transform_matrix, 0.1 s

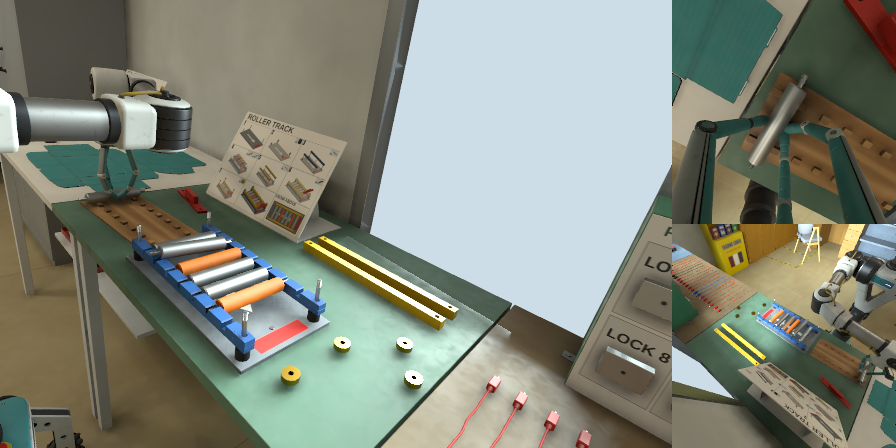R 408 232 27, 0 0 -100, 22 -98 0, 16, tips 0 -33 199, 4 4 199, -4 3 199. Base. Camera 210 -890 453, 62 68 -38, 77 -62 16
matrix: 0.976 0.218 0.003 0.408 0.218 -0.976 -0.001 0.232 0.003 0.001 -1.000 0.027; gripper: 0.016; thumb: 0.000 -0.033 0.199; index: 0.004 0.004 0.199; middle: -0.004 0.003 0.199
base: 0.000 0.000 0.000

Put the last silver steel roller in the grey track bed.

matrix: 0.976 0.218 0.004 0.409 0.218 -0.976 0.000 0.229 0.004 0.000 -1.000 0.059; gripper: 0.022; thumb: 0.000 -0.016 0.195; index: -0.016 -0.009 0.189; middle: 0.016 -0.009 0.189
